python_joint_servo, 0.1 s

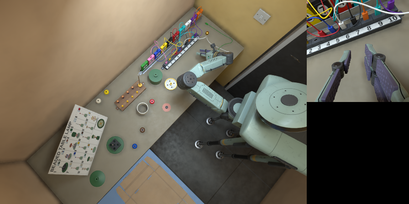R joints -7 110 93 133 -58 -94 87, 581 -345 93, 72 -17 -67, -46 -84 -28, 27. Torso joints 611. Base. Camera 563 445 1440, 10 -21 -97, -87 -49 1
arm.servo_j([-0.122, 1.912, 1.631, 2.315, -1.020, -1.637, 1.524])
arm.gripper.move(0.027)
torso.move(0.611)
base.move(0.000, 0.000, 0.000)

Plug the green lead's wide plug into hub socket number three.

arm.servo_j([-0.097, 1.903, 1.572, 2.266, -1.186, -1.627, 1.646])
